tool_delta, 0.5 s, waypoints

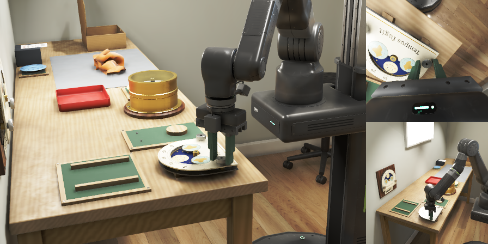R 71 518 1157, 0 100 0, 80 0 -61, 33. Base. Camera 564, -1 35 94, 100 4 0

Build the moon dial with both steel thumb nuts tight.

R500500500500499535467 B500500500
